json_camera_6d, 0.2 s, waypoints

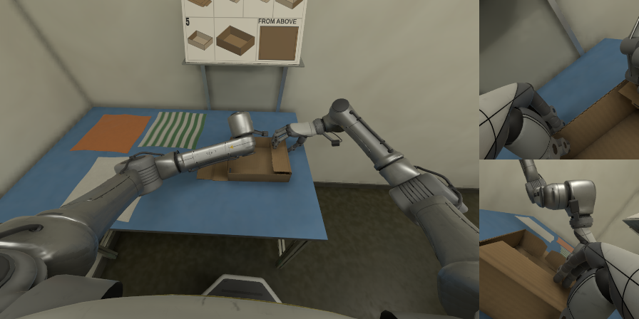R 184 -51 757, -43 57 70, -90 -30 -31, 56, tips 13 15 134, 25 86 136, 6 88 136, -11 87 132. L 33 -93 815, 2 55 84, -9 83 -54, 0, tips 17 -42 133, 24 -55 135, 8 -55 135, -12 -54 131. Base. Head 5 50. Camera 1415, 0 -64 -77
{"right": {"position": [0.184, -0.051, 0.757], "rotation": [-0.037, 0.767, -0.641, -0.902, -0.301, -0.309], "gripper": 0.056, "thumb": [0.013, 0.015, 0.134], "index": [0.025, 0.086, 0.136], "middle": [0.006, 0.088, 0.136], "ring": [-0.011, 0.087, 0.132]}, "left": {"position": [0.033, -0.093, 0.815], "rotation": [0.996, 0.068, -0.065, -0.093, 0.834, -0.543], "gripper": 0.000, "thumb": [0.017, -0.042, 0.133], "index": [0.024, -0.055, 0.135], "middle": [0.008, -0.055, 0.135], "ring": [-0.012, -0.054, 0.131]}, "base": [0.000, 0.000, 0.000], "head": [0.086, 0.871]}

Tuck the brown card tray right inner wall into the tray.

{"right": {"position": [0.183, -0.049, 0.760], "rotation": [-0.032, 0.768, -0.640, -0.931, -0.255, -0.260], "gripper": 0.056, "thumb": [0.013, 0.016, 0.134], "index": [0.025, 0.086, 0.136], "middle": [0.006, 0.087, 0.136], "ring": [-0.012, 0.088, 0.132]}, "left": {"position": [0.033, -0.090, 0.818], "rotation": [0.996, 0.066, -0.058, -0.087, 0.829, -0.552], "gripper": 0.000, "thumb": [0.010, -0.074, 0.117], "index": [0.021, -0.036, 0.126], "middle": [0.006, -0.047, 0.132], "ring": [-0.011, -0.047, 0.127]}, "base": [0.000, 0.000, -0.001], "head": [0.090, 0.859]}
